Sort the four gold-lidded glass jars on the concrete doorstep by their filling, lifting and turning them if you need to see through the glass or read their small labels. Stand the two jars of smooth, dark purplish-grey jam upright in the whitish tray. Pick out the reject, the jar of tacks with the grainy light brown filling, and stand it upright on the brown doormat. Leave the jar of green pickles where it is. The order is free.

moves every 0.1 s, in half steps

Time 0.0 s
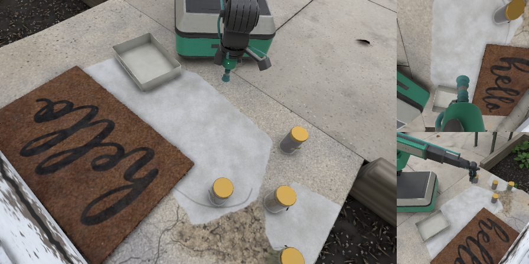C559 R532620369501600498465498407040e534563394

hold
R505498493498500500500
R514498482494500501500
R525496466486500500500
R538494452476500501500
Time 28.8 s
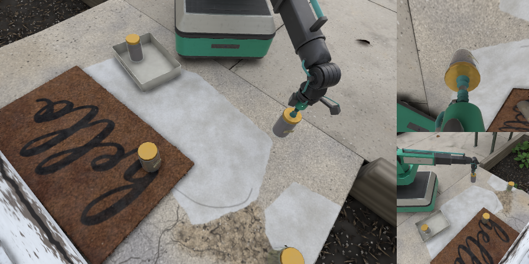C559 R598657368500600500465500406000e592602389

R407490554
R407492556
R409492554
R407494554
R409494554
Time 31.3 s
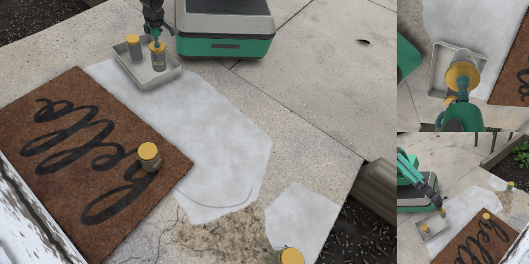C559 R470652443500600500465500406000e486594460

R412516549
R420534546
R435550538
R459560522
R479562511
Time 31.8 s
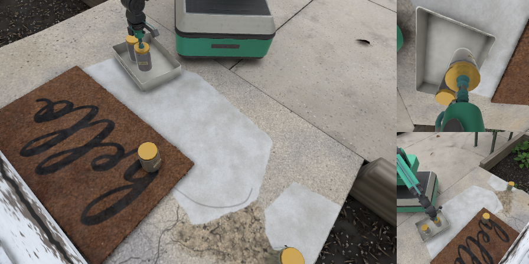C559 R453665453500600500465500406000e470604468

R490554503
R498542500
R502532500
R500524500500500500530
R500512500
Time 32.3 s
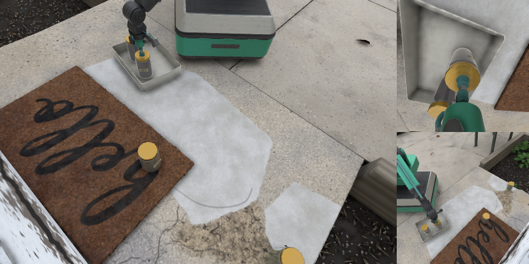C559 R452674453500600500465500406000e468614468

hold
hold
hold
hold
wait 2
R500486500
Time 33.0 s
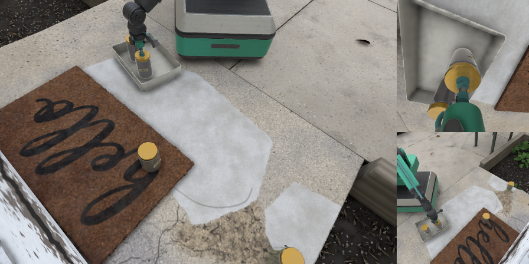C559 R452675453500600500465500406040e468615468

R500468498498500500500
R498448498493500507500
R495436497488500514500
R491436491484500518500
R486444488479500523500
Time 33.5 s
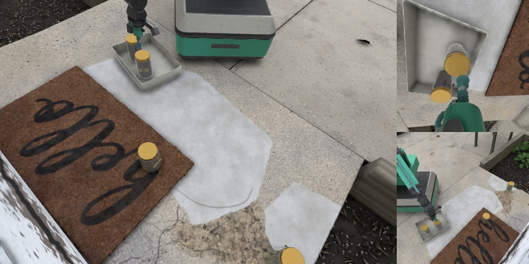C559 R450660452489599490466487407040e472603471

R484450484477500526500
R479452481479500525500
R467446470481500521500
R458440464484500516500
R456442464486500516500
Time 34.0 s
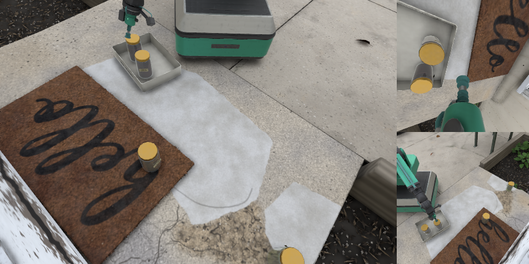C559 R442645444470591473471464411040e474593473

R463452469486500516500
R474466475488500514500
R483476482491500509500
R491488491
hold
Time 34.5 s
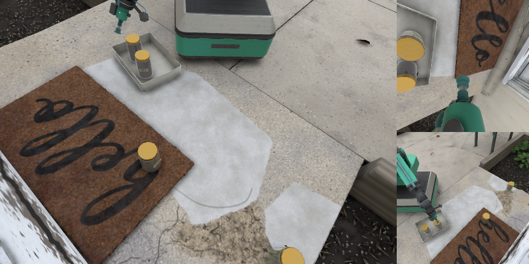C559 R436638439462586466474455415040e473588471

hold
hold
hold
hold
hold
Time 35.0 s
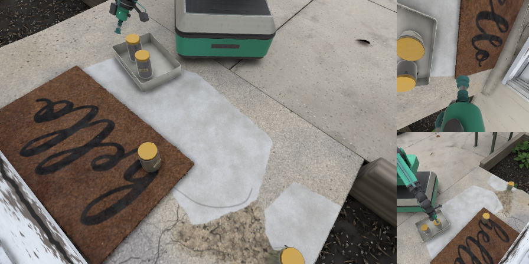C559 R436638439462586466474455415040e473588472

hold
hold
hold
hold
hold
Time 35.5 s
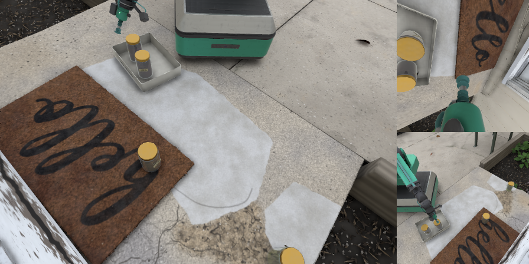C559 R436638439462586466474455415040e473588472

done
